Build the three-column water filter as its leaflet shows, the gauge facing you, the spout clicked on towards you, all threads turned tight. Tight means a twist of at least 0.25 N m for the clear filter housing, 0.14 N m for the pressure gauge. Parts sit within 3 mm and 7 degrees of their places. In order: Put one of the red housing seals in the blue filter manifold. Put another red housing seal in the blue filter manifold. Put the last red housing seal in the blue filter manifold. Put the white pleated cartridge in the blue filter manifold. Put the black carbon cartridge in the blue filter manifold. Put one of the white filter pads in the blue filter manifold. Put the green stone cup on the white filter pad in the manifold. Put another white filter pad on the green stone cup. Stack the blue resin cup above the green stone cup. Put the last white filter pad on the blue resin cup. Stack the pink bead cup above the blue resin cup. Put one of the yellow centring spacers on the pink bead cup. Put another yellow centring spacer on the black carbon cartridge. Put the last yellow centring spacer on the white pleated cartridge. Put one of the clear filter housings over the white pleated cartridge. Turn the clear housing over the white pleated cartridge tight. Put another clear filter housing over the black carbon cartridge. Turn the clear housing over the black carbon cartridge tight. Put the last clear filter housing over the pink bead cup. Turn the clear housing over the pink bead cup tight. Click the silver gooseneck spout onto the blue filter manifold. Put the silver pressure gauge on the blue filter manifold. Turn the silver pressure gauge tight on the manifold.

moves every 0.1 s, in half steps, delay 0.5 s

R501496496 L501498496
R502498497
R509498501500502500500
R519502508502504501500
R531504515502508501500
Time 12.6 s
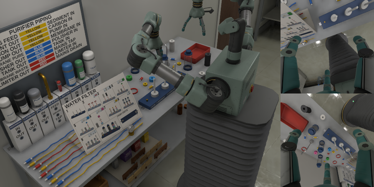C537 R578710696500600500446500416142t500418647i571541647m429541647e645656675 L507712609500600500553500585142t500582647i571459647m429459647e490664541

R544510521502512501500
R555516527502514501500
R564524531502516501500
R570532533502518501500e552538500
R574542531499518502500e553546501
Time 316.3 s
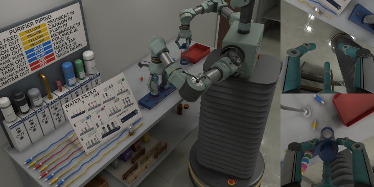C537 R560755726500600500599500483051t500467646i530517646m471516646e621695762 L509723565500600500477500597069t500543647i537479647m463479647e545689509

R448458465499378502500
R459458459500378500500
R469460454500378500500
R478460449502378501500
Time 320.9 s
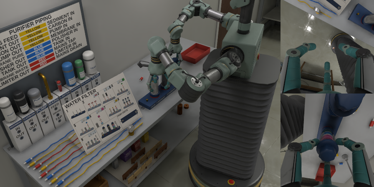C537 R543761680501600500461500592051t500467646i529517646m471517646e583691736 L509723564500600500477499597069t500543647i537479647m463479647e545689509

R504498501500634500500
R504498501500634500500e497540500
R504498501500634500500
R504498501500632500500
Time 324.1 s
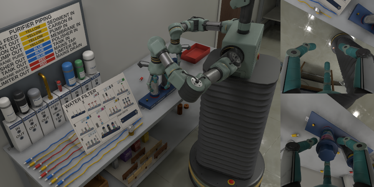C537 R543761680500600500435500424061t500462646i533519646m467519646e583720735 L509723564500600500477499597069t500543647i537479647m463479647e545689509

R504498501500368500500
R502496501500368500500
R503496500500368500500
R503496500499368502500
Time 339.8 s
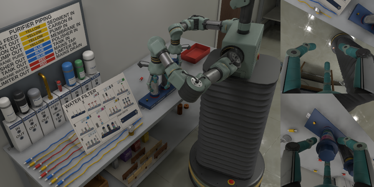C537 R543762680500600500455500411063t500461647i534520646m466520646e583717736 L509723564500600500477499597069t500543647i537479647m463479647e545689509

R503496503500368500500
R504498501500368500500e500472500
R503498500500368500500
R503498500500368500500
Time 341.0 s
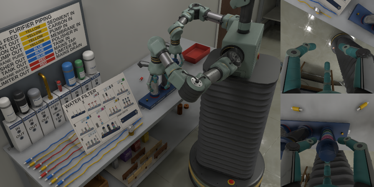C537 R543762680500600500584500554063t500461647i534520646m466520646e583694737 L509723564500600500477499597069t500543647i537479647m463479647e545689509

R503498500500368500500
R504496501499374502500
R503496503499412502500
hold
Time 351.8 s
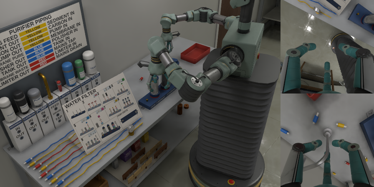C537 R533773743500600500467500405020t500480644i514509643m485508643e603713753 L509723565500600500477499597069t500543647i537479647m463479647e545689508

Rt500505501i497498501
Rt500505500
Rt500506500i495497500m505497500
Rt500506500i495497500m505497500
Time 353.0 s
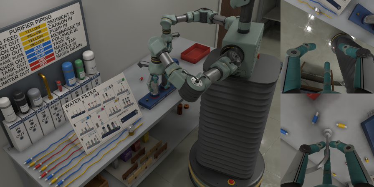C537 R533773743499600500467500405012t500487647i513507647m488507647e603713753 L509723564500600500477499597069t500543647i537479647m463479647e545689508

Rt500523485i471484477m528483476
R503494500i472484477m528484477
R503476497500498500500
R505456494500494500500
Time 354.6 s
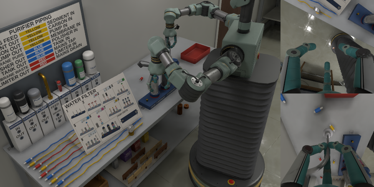C537 R539757729499600500547500411002t500492646i509505646m492504647e605700755 L509723565500600500477499597069t500543647i537479647m463479647e545689508

R524492452500382500500
R525492453500382500500
R525492450498382499500
R528492450498382499500
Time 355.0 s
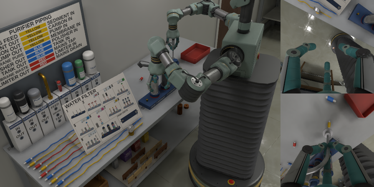C537 R544756720500600500594500466002t500492646i509505646m492504647e605697755 L509723564500600500477499597069t500543647i537479647m463479647e545689509

R529492446498382499500
R530494444499384502500
R529498443499398502500
R526502449500416500500
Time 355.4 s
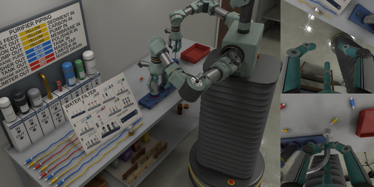C537 R548755711500600500592499539002t500492646i509505646m492504647e604692753 L509723564500600500477499597069t500543647i537479647m463479647e545689509

R521508460498440499500
R517512472498462499500m528486477
R512512486498482499500
R507504495
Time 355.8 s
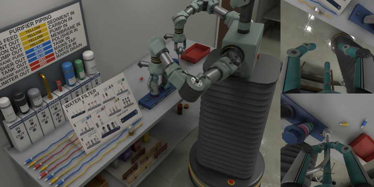C537 R552755700500600500543500590002t500492646i509505646m492504647e601688751 L509723564500600500477499597069t500543647i537479647m463479647e545689509

hold
hold
hold
hold
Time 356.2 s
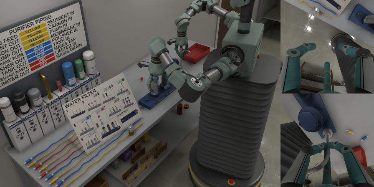C537 R555757694501600500515500599002t500492646i509505646m492505646e598688749 L509723564500600500477499597069t500543647i537479647m463479647e545689509

hold
R503514500
R504528498
R507536498
R506532500
R504526501
R503522500
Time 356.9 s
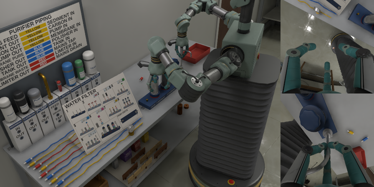C537 R555757694501600500514500599002t500492646i509505646m492505646e598688749 L509723564500600500477499597069t500543647i537479647m463479647e545689509

R503516500500500503500
R502512501
R504510501
R503514503
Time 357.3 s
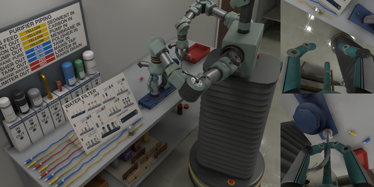C537 R556764694501600500514500599002t500492646i509505646m492505646e597693749 L509723564500600500477499597069t500543647i537479647m463479647e545689509

R503518503
R503520503
R506520502m527484478
hold
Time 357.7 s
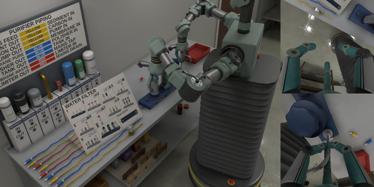C537 R556766694500600500514500599002t500492646i509505646m492505646e597694749 L509723564500600501477499597069t500543647i537479647m463479647e545689509

hold
R503508503
R503498503
R503492503
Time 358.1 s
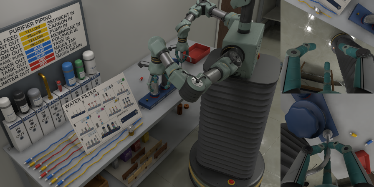C537 R555767694499600500514500599002t500492646i509505646m492505646e597694749 L509723564500600501477499597069t500543647i537479647m463479647e545689509

R504490501
R504490501
hold
hold
R504496501
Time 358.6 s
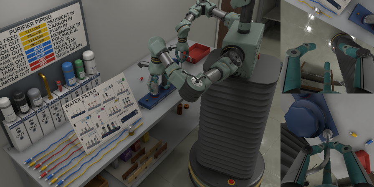C537 R556766694500600500514500599002t500492646i509505646m492504646e597694749 L509723564500600500477499597069t500543647i537479647m463479647e545689509

hold
hold
hold
R504494501t500514492i482490488m518490488 L497504500t500495500i496503500m504503500
R504490501t500502499i497498499m503498499 L490512499
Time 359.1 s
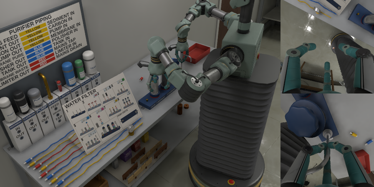C537 R556766694500600500514500599002t500492646i509505646m492504646e597694749 L509723564500600500477499597069t500543647i537479647m463479647e545689509

Rt500499500i501501500m499501500 L483520498500498500500t500495500i495503500m505503500
R502486501t500498500i502501500m498501500 L476526497500496500500i496502499m504502499
R502474501t500497499i502502499m497502499 L470534498500494500500t500487497i484509495m516509495
R502456501t500494499i504503499m495503499 L464542495500494500500t500495499i494503499m506503499
R503428500t500484500i512507500m488507500 L459546496499492502500t500500501i502499501m498499501
R506406502t500478500i518511500m482511500 L457550494499492502500
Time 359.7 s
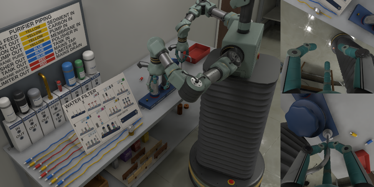C537 R556766694500600500514500599005t500490647i510505647m491505647e597694749 L508725564500600500477500597062t500539647i534481647m466481647e544690509

R512394513500504500500t500474500i523513500m477514500 L456550496500490503500t500504501
R523396528500508500500t500482500i517510500m482510500 L454550495502490501500
R540410548500516500500 L456548496502490501500
R554424566500524500500 L456550496500490500500
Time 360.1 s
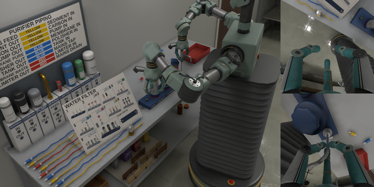C537 R556762694500600500514500599011t500487646i512507646m489506646e598691749 L503731564500600500474500597041t500530645i524486644m476486644e543691509

R565442584498532499500 L456550496499490502500
R571456592498540499500 L456550496499490502500
R576468596501548498500 L454550495499490502500
R576474596501552498500 L456550496500490503500
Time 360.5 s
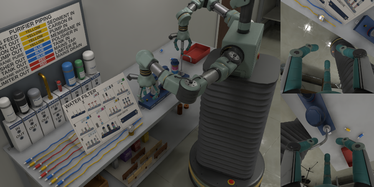C537 R558742697500600500518500598065t500459646i535520647m466520646e606678751 L493742562500600500468500595055t500536647i531482647m469482647e540694512

R576476596501554498500 L456550493500490503500
R577476597500556500500 L457552494502492501500
R577478597500556500500 L461554496500494500500
R577478597500554500500 L464556495500494500500
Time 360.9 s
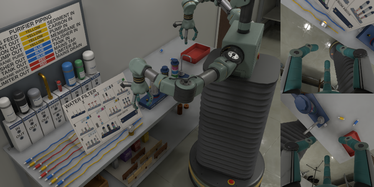C537 R568733710500600499534501594069t500457647i537521647m463521646e620675757 L485750562500600500462500593056t500536647i531482647m469482647e537695514

R576478596501550498500 L471552496
R576476596501546498500 L477550496
R571478589501540498500 L486542498500498503500
R563480579501532498500 L491536498
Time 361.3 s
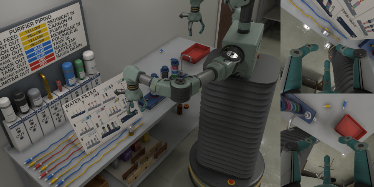C537 R583728729500600499567501574070t500457647i537521647m463521646e647679764 L475762561500600500456500590056t500536647i531482647m469482647e532698520

R548484561503522500500 L497524500
R533488542503514500500 L500516500
R518492521 L500508500
R508496509501502498500
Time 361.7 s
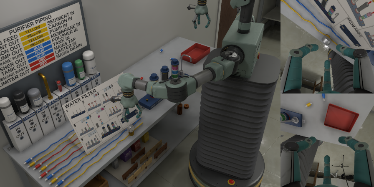C537 R595725745500600499585501552070t500457647i537521647m463521646e661682764 L470771560501600500454500589056t500536647i531482647m469482647e530701523

R502496501
hold
hold
hold
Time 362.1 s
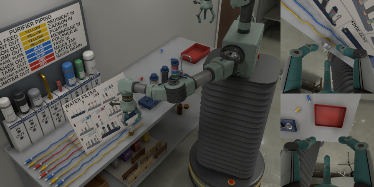C537 R604722757499600500593501538070t500457647i537521647m463521646e671686763 L469776560500600500454500589056t500536647i531482647m469482647e529704524

hold
hold
hold
R503498497
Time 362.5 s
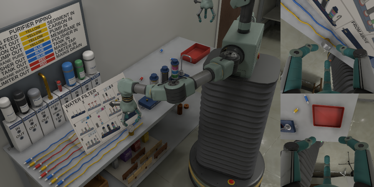C537 R605722758500600500593500537070t500457647i537521647m463521646e671686763 L469777560499600500454500589056t500536647i531482647m469482647e529704524

hold
hold
R501498498
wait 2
L501502498500494500500
L501510498498490499500
L500520500498486499500
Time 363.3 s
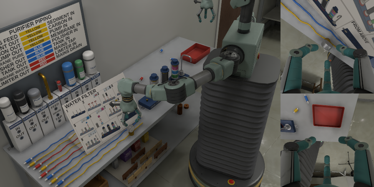C537 R605722758500600500593500537070t500457647i537521647m463521646e671686763 L469777560499600500454500589056t500536647i531482647m469482647e529704524

L500528500500488500500
L501544498500492500500
L501560498
L503574500500498500500e489528519
L503574500
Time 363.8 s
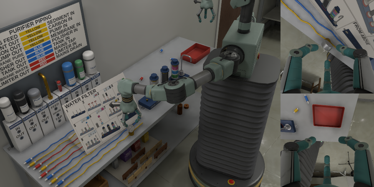C537 R605722758500600500593500537070t500457647i537521647m463521646e671686763 L469778560500600500450500587056t500536647i531482647m469482647e528704524

L503562500
L501542498
L501520498
L501506498
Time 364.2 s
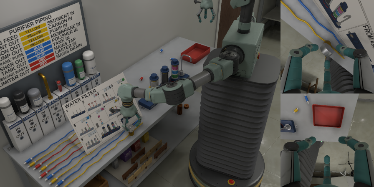C537 R605722758500600500593500537070t500457647i537521647m463521646e671686763 L468789560500600499446501584056t500536647i531482647m469482647e527709527

hold
hold
hold
Lt500496500i496502500m504502500
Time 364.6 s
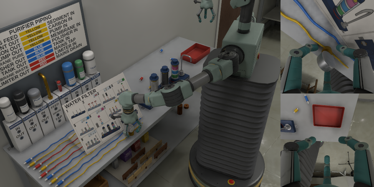C537 R605722758500600500593500537070t500457647i537521647m463521646e671686763 L469799560501600499446501584056t500536647i531482647m469482647e526713529

Lt500488500i489506500m511506500
Lt500488500
Lt500488500i489506500m511506500
Lt500498499i497502499m503502499
Lt500491497i489507495m511507495
Lt500484493i480512489m520512489
Lt500478490i474515484m526515484
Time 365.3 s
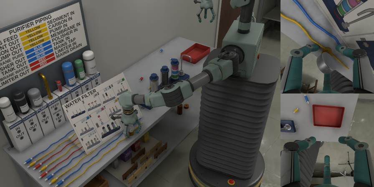C537 R605722758500600500593500537070t500457647i537521647m463521646e671686763 L468799560500600500446500584049t500532647i528484647m472484647e526713529

L503494500t500480490
L506478502
L512458508
L528436519
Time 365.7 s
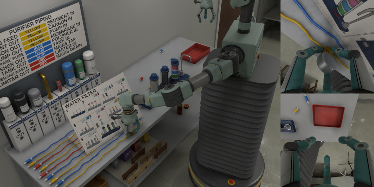C537 R605722758500600500593500537070t500457647i537521647m463521646e671686763 L468799560500600500446500584027t500521646i519490646m481490646e526713529

L546426535
L563426552500502500500
L573434569
L575444581
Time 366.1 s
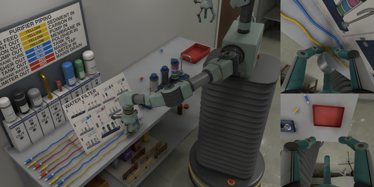C537 R605722758500600500593500537070t500457647i537521647m463521646e671686763 L469797560500600500446500584025t500520646i518490645m482490645e526711528

L570450590501502498500
L560454598
L552458601
L544460608498502499500e459480565
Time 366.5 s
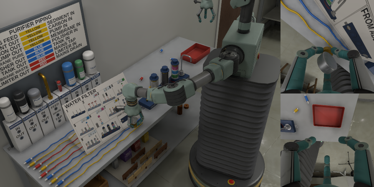C537 R605722758500600500593500537070t500457647i537521647m463521646e671686763 L475786566500600500446500584025t500520646i518490645m482490645e529707524

L534462610
L523470616500504500500
L513480615501502498500
L503500612
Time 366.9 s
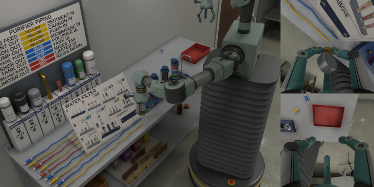C537 R605722758500600500593500537070t500457647i537521647m463521646e671686763 L489776584500600500447500585025t500520646i518490645m482490645e526703527

L495518600
L493538578
L494552553502502501500
R503496497 L496552529
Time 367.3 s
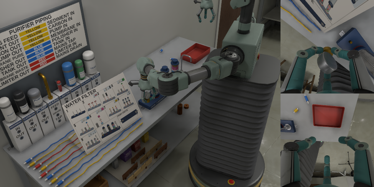C537 R605722758500600500593500537070t500457647i537521647m463521646e671686763 L495770604500600499449501586025t500520646i518490645m482490645e518700542

L499542510
L502522501
L501508498
hold
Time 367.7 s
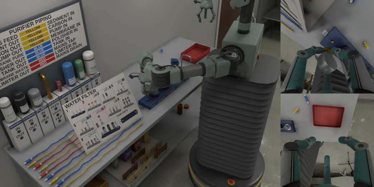C537 R605722758500600500593500537070t500457647i537521647m463521646e671686763 L494775622501600499449501586025t500520646i518490645m482490645e513704556

hold
Li475513485m525513485
hold
hold
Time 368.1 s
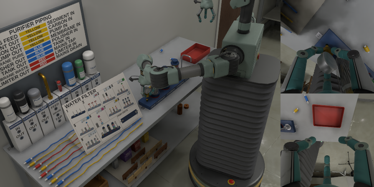C537 R605722758500600500593500537070t500457647i537521647m463521646e671686763 L493782625500600500449500586025t500520646i518490645m482490645e513708558

hold
hold
L501498496
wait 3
L504512498500496500500
L504526498500492500500
L504534498
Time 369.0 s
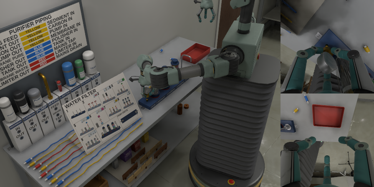C537 R605722758500600500593500537070t500457647i537521647m463521646e671686763 L493782625500600500449500586025t500520645i518490645m482489645e513708558

L503532497
L503526497
L501520498
L504512498
L504506498500502500500
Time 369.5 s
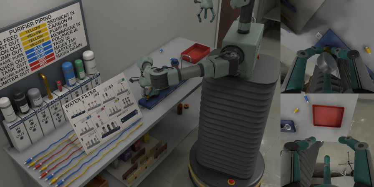C537 R605722758500600500593500537070t500457647i537521647m463521646e671686763 L494785625500600500447500585025t500520645i518490645m482489645e513710559

L504500498500518500500
L504500498500536500500
L504500498498548499500
L504500498498552499500
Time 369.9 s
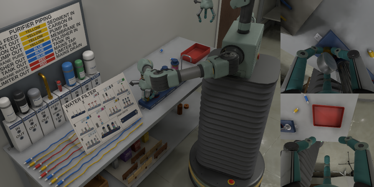C537 R605722758500600500593500537070t500457647i537521647m463521646e671686763 L493790625500600500446500584025t500520645i518490645m482489645e513713559

L504500498500552497500
L504500498501550498500
L504500498500536500500
hold
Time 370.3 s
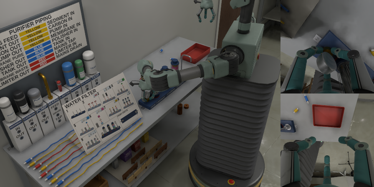C537 R605722758500600500593500537070t500457647i537521647m463521646e671686763 L493790625499600500458500591025t500520645i518490646m482489645e513712559

hold
hold
Lt500485493i482509491m517510491
Lt500495498i493504497m507504497
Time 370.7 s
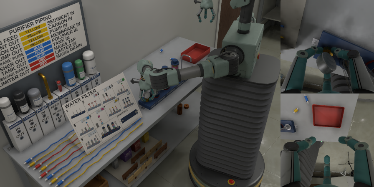C537 R605722758500600500593500537070t500457647i537521647m463521646e671686763 L493790625500600500488500599025t500519645i518489646m482489645e513710560

Lt500501500i501500500m499500500
Lt500502500i502499500m498499500
Lt500503500i502499500m497499500
Lt500504500i503498500m497498500
Lt500514500i511494500m489494500
Lt500518501i519489500m483490501
Lt500524501i522487500m478488501
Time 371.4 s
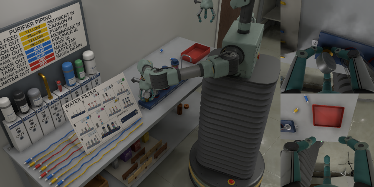C537 R605722758500600500593500537070t500457647i537521647m463521646e671686763 L493790625500600500492500600029t500521646i520488646m481488646e512710560

Lt500525501i524486500m475486500
Lt500527500i524486500m475486500
Lt500531500i523487500m478487500
Lt500525500i520488500m479488500
